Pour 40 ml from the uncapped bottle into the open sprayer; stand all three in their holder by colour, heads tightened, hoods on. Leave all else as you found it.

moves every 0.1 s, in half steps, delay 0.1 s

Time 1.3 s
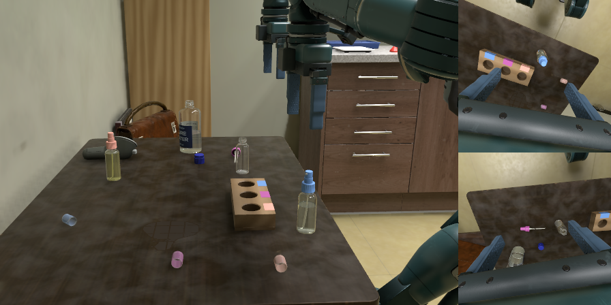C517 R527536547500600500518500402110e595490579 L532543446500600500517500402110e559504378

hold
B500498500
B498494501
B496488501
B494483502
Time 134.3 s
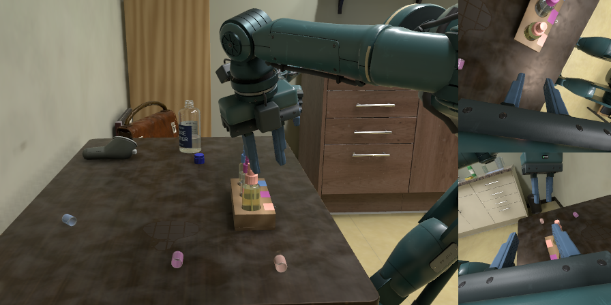C517 R522551473496526403400500504058e566523587 L516558427518595527590473534034e564512364

L509512466499402466500
L507514467499402462500e533500461
L505516465498402460500
L505516467498406460500
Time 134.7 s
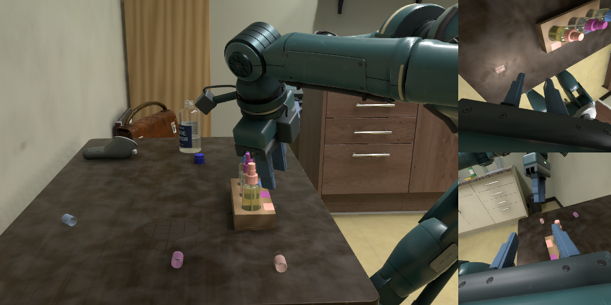C517 R522551473496526403400500504058e566522586 L518561419518590541529456585034e571513354

L507520467500408460500
L505518467502408457500
L503522465502406455500
L503526467503408453500
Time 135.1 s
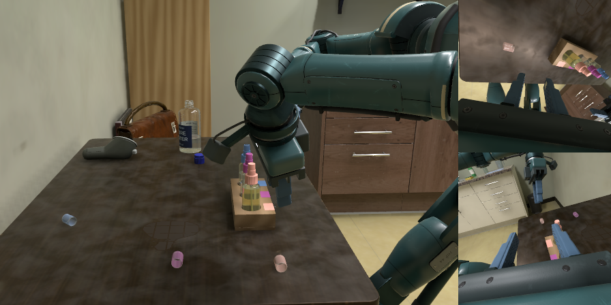C517 R522551473496526403400500504058e566522586 L519565412513585552458458580034e579515347

L503532465505408451500
L503538465507412452500
L501542465508416454500e531504477
L504544469506426459500e528508482
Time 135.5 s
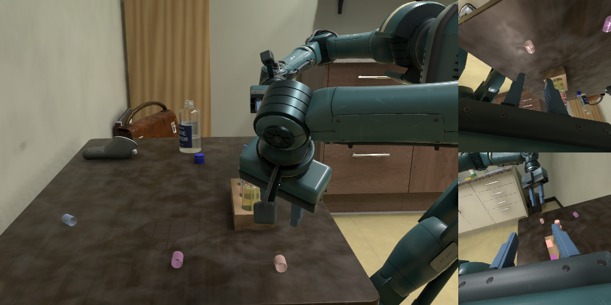C517 R522551473496526403400500504058e566522586 L519572406505579561408480534034e586517342

L501536478506444469500e520506487
L502526486505466479500e509508495
L499512492503484490500e506506497
L500504498
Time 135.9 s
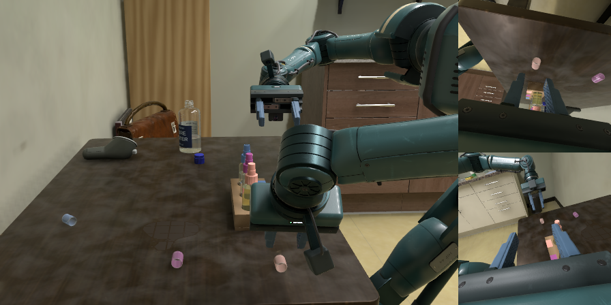C517 R522551473496526403400500504058e566522587 L520578401499577564400499500034e589518340

hold
hold
hold
hold
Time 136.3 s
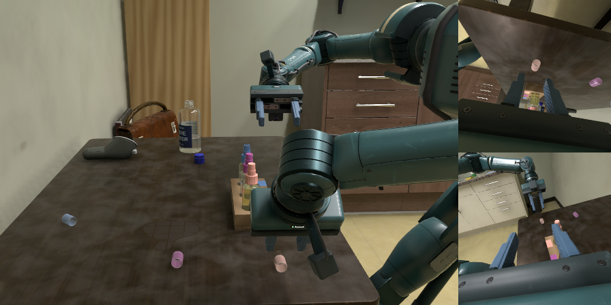C517 R522551473496526403400500504058e566523587 L520579401499576565400500498034e589519340

hold
hold
hold
hold
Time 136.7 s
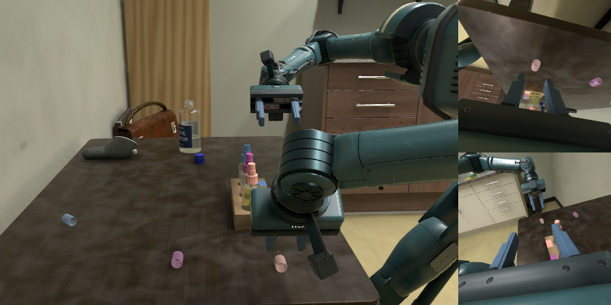C517 R522551473496526403400500504058e566523587 L520579401499576565400500498034e589519340

hold
hold
hold
hold
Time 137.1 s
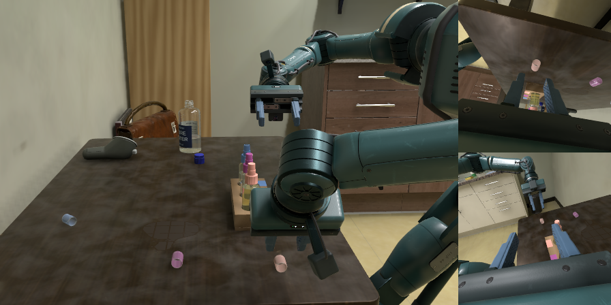C517 R522551473496526403400500504058e566523587 L520579401499576565400500498034e589519340

hold
hold
hold
hold
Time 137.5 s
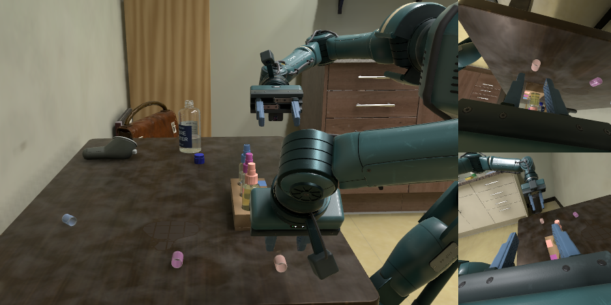C517 R522551473496526403400500504058e566523587 L520579401499576565400500498034e589519340

hold
hold
hold
hold
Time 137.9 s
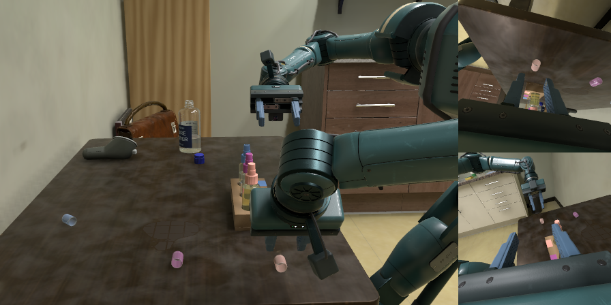C517 R522551473496526403400500504058e566523587 L520579401499576565400500498034e589519340

hold
hold
hold
hold
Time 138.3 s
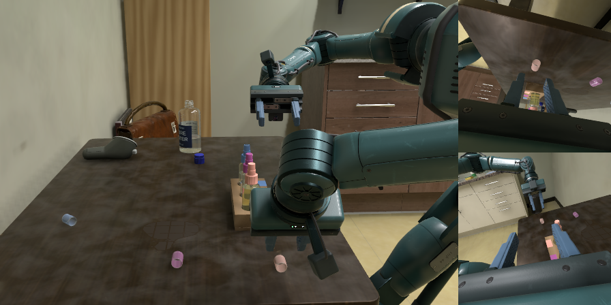C517 R522551473496526403400500504058e566523587 L520579401499576565400500498034e589519340

hold
hold
hold
hold
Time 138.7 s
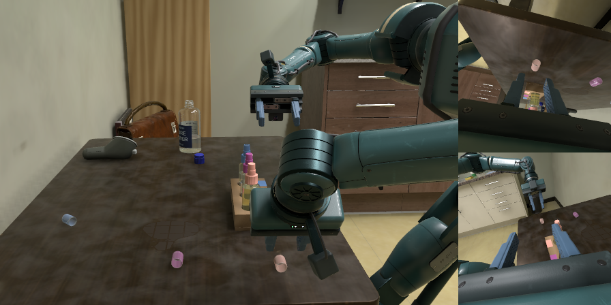C517 R522551473496526403400500504058e566523587 L520579401499576565400500498034e589519340

hold
hold
hold
hold
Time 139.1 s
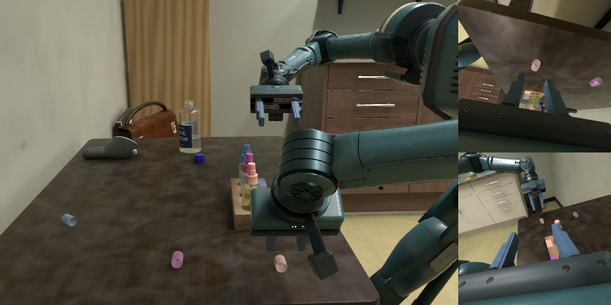C517 R522551473496526403400500504058e566523587 L520579401499576565400500498034e589519340

hold
hold
hold
L499508506
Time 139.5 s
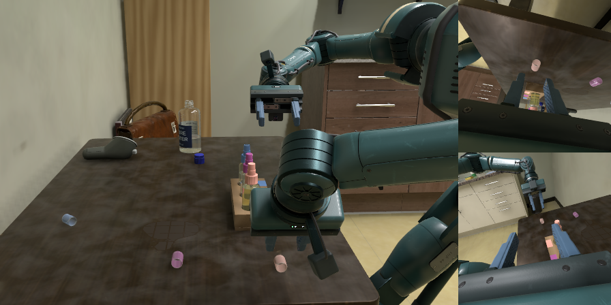C517 R522551473496526403400500504058e566523587 L520579401499576565400500498034e589519340

L498518514500498500500
L499534522
L498542529
L498546531
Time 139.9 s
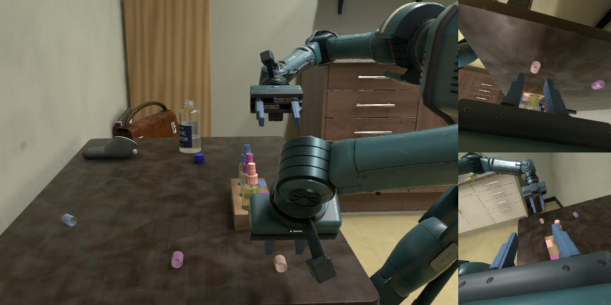C517 R522551473496526403400500504058e566523587 L519582404498576565400500497034e588520341

L498542529498498500500
L499530518
L499518510500500500500
hold
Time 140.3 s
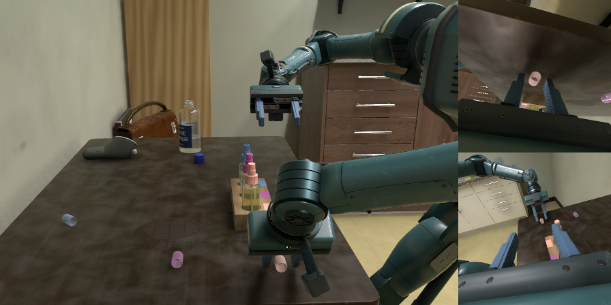C517 R522551473496526403400500504058e566523587 L519590409498577564400500497034e585524344

L500502500
hold
L500502500500500500479
hold
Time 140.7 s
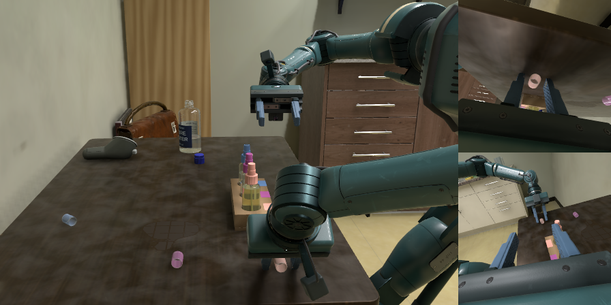C517 R522551473496526403400500504058e566523587 L519591410498577564400500497034e584524344

hold
hold
hold
hold
